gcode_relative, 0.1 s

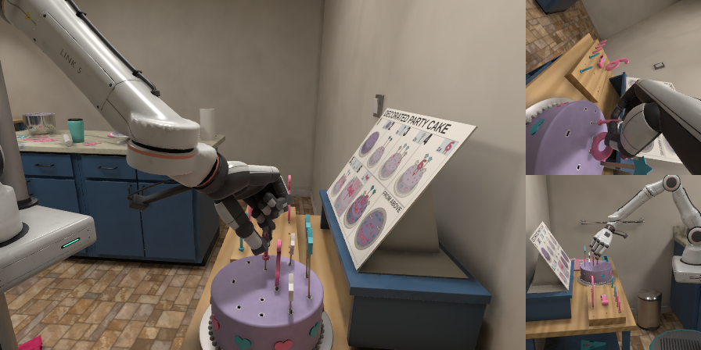R 673 146 1018, 51 14 -85, -10 99 11, 0, tips 24 52 154, 26 78 157, 9 62 100, -14 58 89, -30 56 80. Camera 827 -350 1306, -32 91 -28, 94 33 2

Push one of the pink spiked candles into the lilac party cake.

G91 G1 X0.1 Y0.3 Z-3.7 A0.3 B-0.1 C0.2 S0.1
